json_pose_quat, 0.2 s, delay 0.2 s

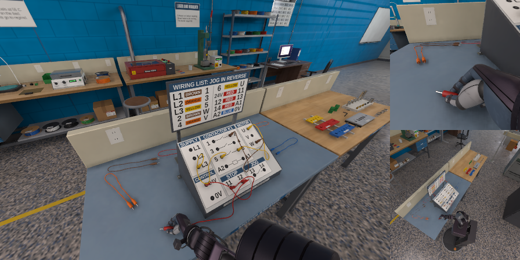R 367 -157 11, 47 51 -72, 78 -62 6, 0, tips 15 31 105, 13 50 107, 6 37 54, -8 33 49, -18 33 44. Base. Head -43 35. Camera 112 -61 670, 60 -56 -57, -69 -73 0
{"arm": {"position": [0.367, -0.157, 0.011], "rotation": [0.136, -0.831, -0.413, -0.348], "gripper": 0.000, "thumb": [0.015, 0.031, 0.105], "index": [0.013, 0.050, 0.107], "middle": [0.006, 0.037, 0.054], "ring": [-0.008, 0.033, 0.049], "little": [-0.018, 0.033, 0.044]}, "base": [0.000, 0.000, 0.000], "head": [-0.755, 0.612]}

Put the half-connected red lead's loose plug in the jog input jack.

{"arm": {"position": [0.345, -0.181, 0.041], "rotation": [0.081, -0.844, -0.422, -0.322], "thumb": [0.015, 0.051, 0.097], "index": [0.017, 0.028, 0.097], "middle": [0.006, 0.038, 0.053], "ring": [-0.008, 0.034, 0.048], "little": [-0.018, 0.034, 0.043]}, "head": [-0.752, 0.613]}
